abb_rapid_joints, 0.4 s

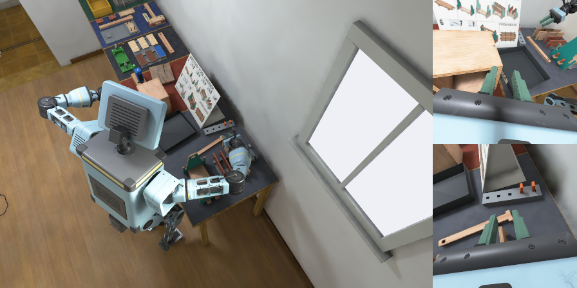R joints 99 50 -111 81 -33 27 -72, 596 -221 133, 39 69 -61, 87 -49 0, 30. L joints 60 98 -66 117 -26 27 -81, 422 368 237, 56 -68 -47, -77 -64 0, 30. Torso joints 486. Base. Camera -239 -730 1791, 40 28 -87, 57 -82 0
T_ROB_R: MoveAbsJ [99.3,49.7,-110.9,81.2,-33.3,27.0,-71.8], vmax, fine, tool0;
T_ROB_R: g_MoveTo 29.7;
T_ROB_L: MoveAbsJ [60.4,97.6,-66.4,117.1,-26.1,27.0,-80.7], vmax, fine, tool0;
T_ROB_L: g_MoveTo 30.0;
Set_torso [485.8];
Set_base [0.0,0.0,0.0];

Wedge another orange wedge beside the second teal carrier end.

T_ROB_R: MoveAbsJ [99.2,50.0,-110.8,81.4,-33.3,26.9,-72.0], vmax, fine, tool0;
T_ROB_L: MoveAbsJ [60.4,97.7,-66.3,117.5,-26.4,26.7,-80.3], vmax, fine, tool0;
Set_base [13.5,15.3,3.9];
